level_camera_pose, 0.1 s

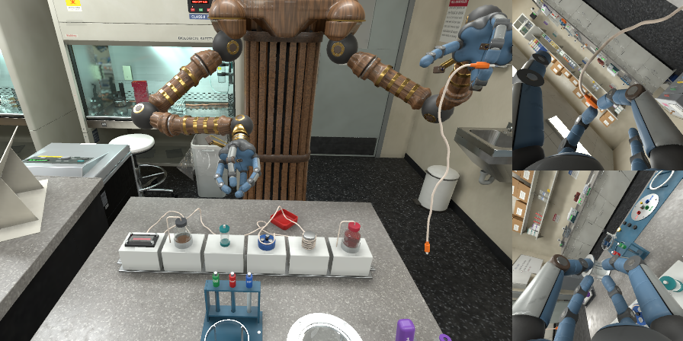R -52 473 782, -3 34 -94, 26 91 32, 31, tips 0 -25 179, 25 0 179, 0 25 178, -25 0 179. L 472 98 645, -43 26 -86, 11 97 24, 6, tips 0 12 163, 116 0 177, 1 -13 162, -116 0 177. Base. Camera 812, 1 47 88, 100 -2 0
R487618445497534406526591532031t500500500i500500500m500500500r500500500 L618525411457526414511597524006t500500500i500500500m500500500r500500500 B500500500

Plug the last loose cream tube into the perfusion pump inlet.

L618525411457526413511597523000t500491494m500513490
